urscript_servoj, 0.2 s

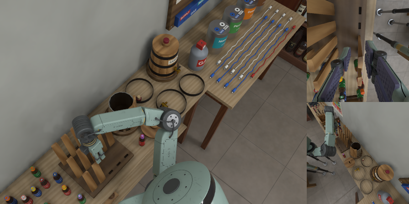R joints 30 124 -59 107 -39 109 153, 473 205 214, -12 -9 -99, -84 -51 15, 27. Torso joints 612. Base. Camera -23 193 1496, 46 -21 -86, -33 -94 6
servoj([0.5228, 2.1669, -1.0295, 1.8645, -0.6879, 1.9003, 2.6700])
rq_move(198)
set_torso([0.612])
set_base([0.000, 0.000, 0.0000])

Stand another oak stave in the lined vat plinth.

servoj([0.4502, 2.1617, -1.0247, 1.8662, -0.6772, 1.8820, 2.7636])
set_base([0.000, 0.000, -0.0001])
